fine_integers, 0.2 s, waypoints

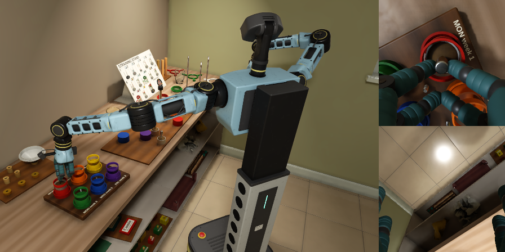R 394 -263 284, 0 0 -100, 0 100 0, 112, tips 19 -66 131, 19 66 131, -19 66 131, -19 -66 131. L 166 800 114, -3 13 -99, 98 18 -1, 8, tips 19 12 130, 19 -12 130, -19 -6 128, -19 5 128. Base. Camera -860 782 927, 76 -40 -51, -43 -90 6
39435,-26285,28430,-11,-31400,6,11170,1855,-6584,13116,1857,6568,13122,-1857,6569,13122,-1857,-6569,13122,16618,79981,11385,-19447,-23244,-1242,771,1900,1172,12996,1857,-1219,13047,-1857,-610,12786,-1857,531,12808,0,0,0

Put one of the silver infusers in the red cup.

39427,-26306,28423,-11,-31409,-9,11170,1855,-6583,13117,1857,6567,13123,-1857,6567,13123,-1857,-6567,13123,16589,79950,10202,-19451,-23243,-1283,0,1899,89,12511,1857,609,12175,-1857,441,12237,-1857,-493,12311,3,-5,-3
